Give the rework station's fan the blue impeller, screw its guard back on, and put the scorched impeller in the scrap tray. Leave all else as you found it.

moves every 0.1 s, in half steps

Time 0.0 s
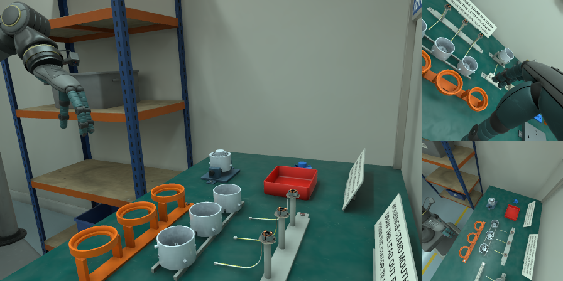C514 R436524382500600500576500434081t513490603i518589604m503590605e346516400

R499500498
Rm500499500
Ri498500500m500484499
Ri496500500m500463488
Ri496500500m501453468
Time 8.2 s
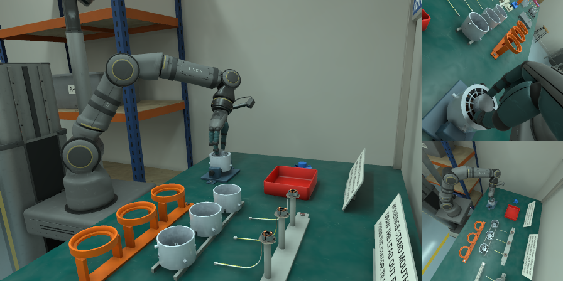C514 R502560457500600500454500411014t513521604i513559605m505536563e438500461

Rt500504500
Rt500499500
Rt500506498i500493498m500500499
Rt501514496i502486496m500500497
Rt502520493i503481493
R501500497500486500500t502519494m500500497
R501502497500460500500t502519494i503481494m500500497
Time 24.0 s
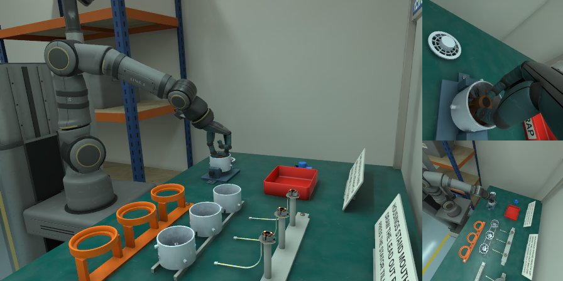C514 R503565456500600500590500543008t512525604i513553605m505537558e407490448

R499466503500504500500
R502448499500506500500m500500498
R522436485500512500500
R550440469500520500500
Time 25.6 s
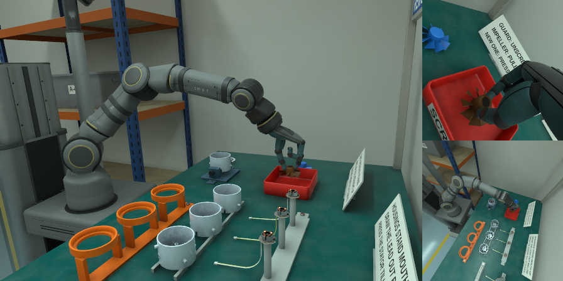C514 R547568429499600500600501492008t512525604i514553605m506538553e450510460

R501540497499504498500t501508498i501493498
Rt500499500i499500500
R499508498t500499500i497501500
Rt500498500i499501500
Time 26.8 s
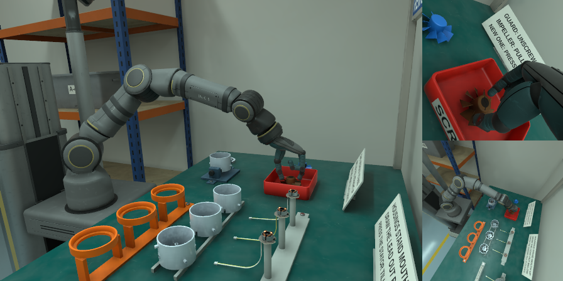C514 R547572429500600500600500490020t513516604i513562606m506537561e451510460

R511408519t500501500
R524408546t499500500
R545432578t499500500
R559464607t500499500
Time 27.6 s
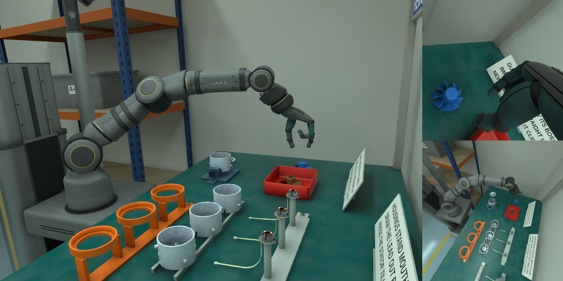C514 R561559454500600500600500490020t513516605i513562606m506536562e458520466

R526576550
R512562521
hold
R499516498
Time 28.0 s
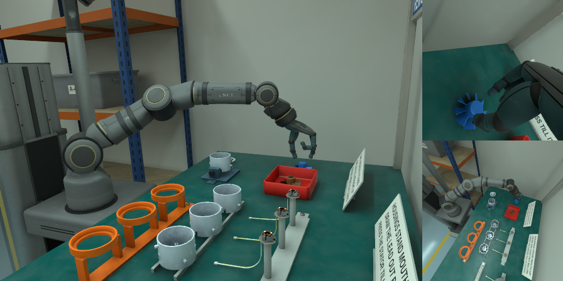C514 R564569460500600500600500490020t513516605i513562606m506536562e460525468

R499504498
hold
hold
R499510498i500498500
R499520498t500502500
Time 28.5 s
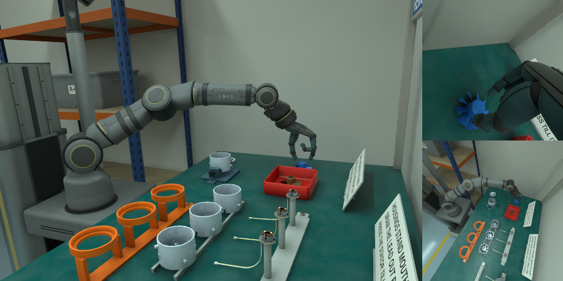C514 R564570460500600500600500490020t513516605i513561606m506536562e460525469

R499524498
R499522498t500503500i500496500
R499514498t500505500i500493500
R499508498i500493500
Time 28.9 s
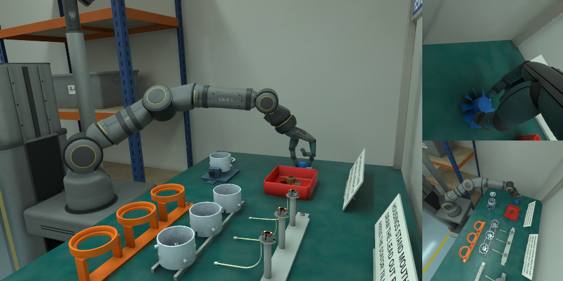C514 R564574460500600500600500490015t513520605i513557606m506536562e460526469

Rt499505500i500493500
Rt499502500i500496499
Rt500504499i501494498
Rt501508498i501491497m500500498
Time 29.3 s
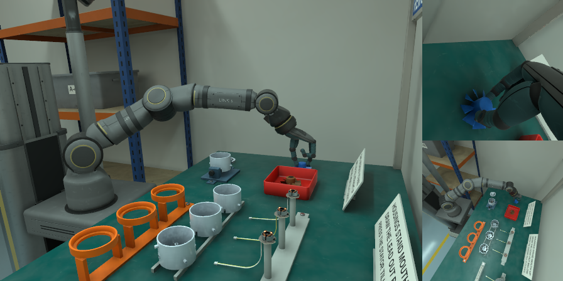C514 R564574460500600500600500490011t512521605i513553606m506536562e460526469

Rt502512497i502489497m500500497
Ri502489497
R499488498500498500500t502512497i502488496m500500497
R499468498500496500500t501512497
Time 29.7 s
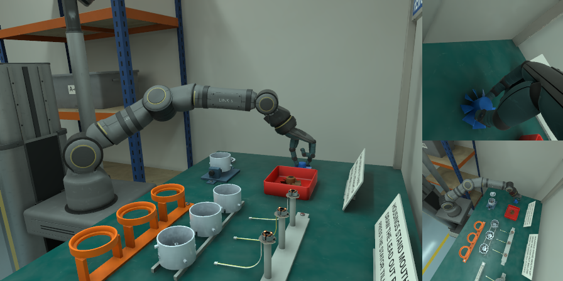C514 R564575460500600500600500490010t513522604i513552606m506537559e460526469

R499436498500490500500m500500497
R496402497500486500500
R473390495500478500500e483464484
R437402493500470500500m500500498
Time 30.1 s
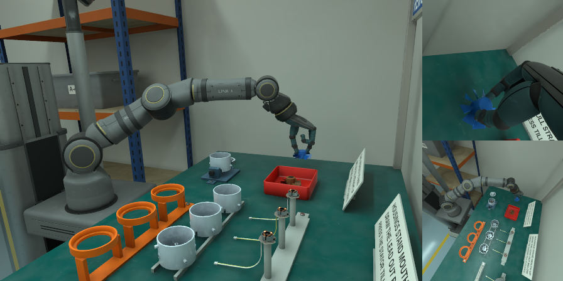C514 R564562460500600500600500497010t513522605i513552605m506537556e460524466

R396432492500464500500
R368464493500460500500
R354486493501458502500m500501498
R350498493501456502500
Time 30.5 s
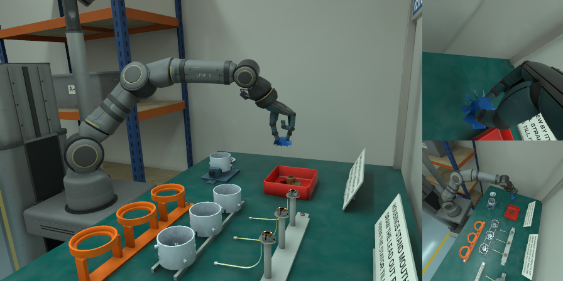C514 R549554459501600500599499514010t513522605i513552605m506537555e444506467

R347502492501456502500
R347504492501458502500
R348502494499458503500
R352502492499458503500
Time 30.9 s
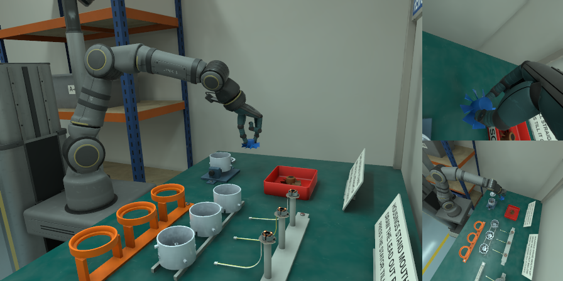C514 R523554458501600500592499539010t513522605i513552605m506538553e424493459

R370508492499462503500
R397518494501470502500
R434522496501480502500
R465518497
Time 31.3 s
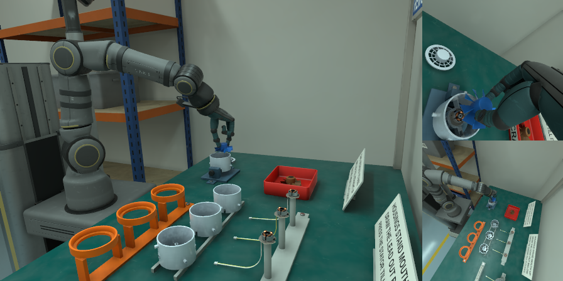C514 R506555457501600500584499554010t513522605i513552605m506538553e409490449

hold
hold
hold
hold
Rt502512497i502490497
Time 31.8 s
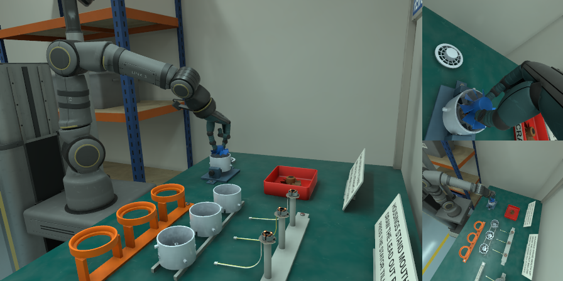C514 R503557457500600500582500557010t513522605i513552605m506538553e408490448

R502502499
R502506499
R502510499
R499512498
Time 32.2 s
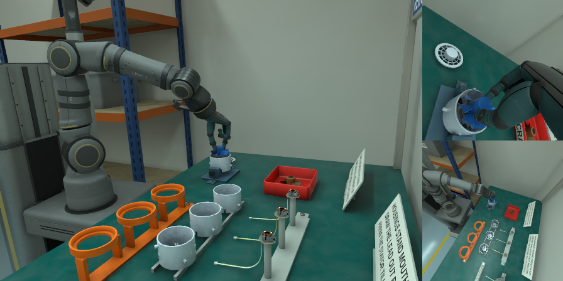C514 R503558457500600500582500557010t513522605i514552606m506538553e408490449

R499514498
R499516498
R502516499
R502516499
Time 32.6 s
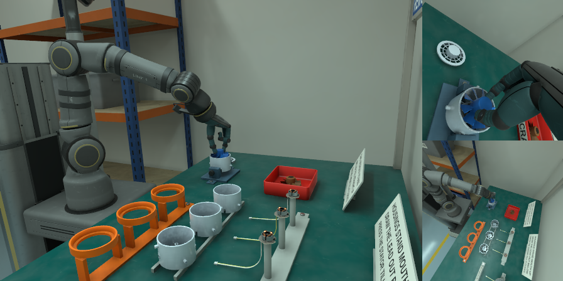C514 R503560457500600500582500557010t513522605i514552606m506538553e409490449

R502514499
R499514498
R499514498
R499516498
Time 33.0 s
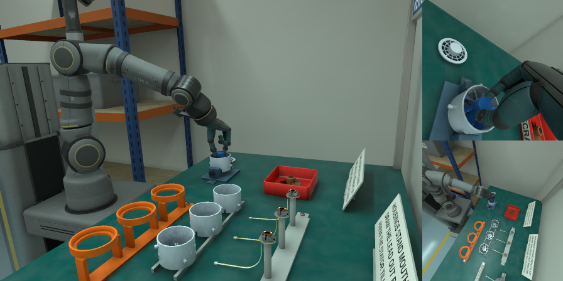C514 R503563457500600500582500557010t513522605i514552606m506538553e410490450

R501516497
R501514497
R501510497
R500506500
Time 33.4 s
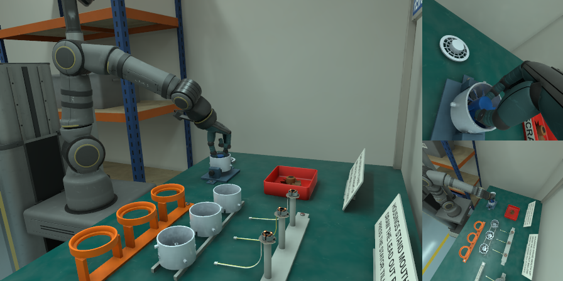C514 R503565457500600500583500556010t513522604i514552606m506538553e411490450

R500498500
hold
hold
hold
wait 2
